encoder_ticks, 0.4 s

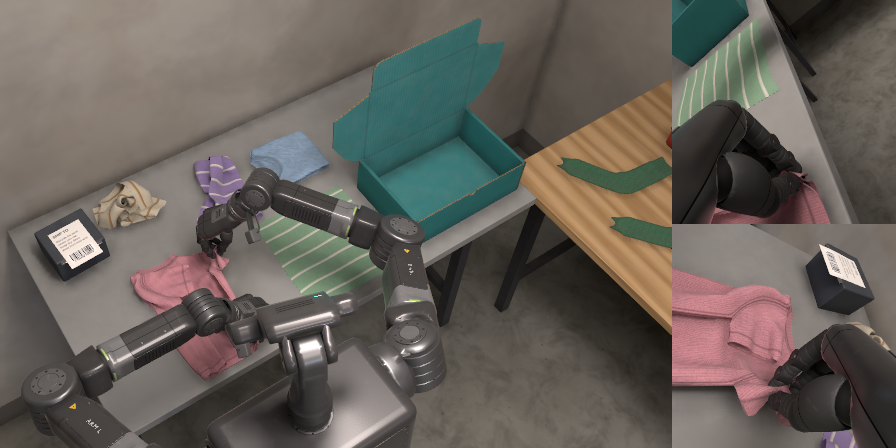R joints 68 35 -62 79 82 -64 -25, 572 -130 76, 0 0 -100, 50 87 0, 0, tips 16 44 124, 22 57 126, 2 53 126, -12 47 122, -27 49 109. L joints 78 18 -94 105 71 -48 4, 355 -100 40, 0 0 -100, -8 100 0, 0, tips 14 -39 124, 22 -49 125, 4 -47 125, -13 -48 121, -28 -49 109. Torso joints 288. Base. Camera -396 280 1560, 48 -36 -80, -57 -82 3
2817,2443,1339,2944,2981,1323,1762,0,16,44,124,22,57,126,2,53,126,-12,47,122,-27,49,109,2935,2256,974,3246,2861,1503,2095,0,14,-39,124,22,-49,125,4,-47,125,-13,-48,121,-28,-49,109,288,0,0,2048

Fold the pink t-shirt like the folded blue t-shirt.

2854,2384,1311,2939,2953,1321,1832,0,22,86,95,19,29,112,5,40,119,-12,47,122,-27,49,109,2948,2280,985,3267,2882,1493,2085,0,21,-81,97,18,-23,110,5,-35,118,-13,-47,121,-28,-49,109,289,0,0,2048
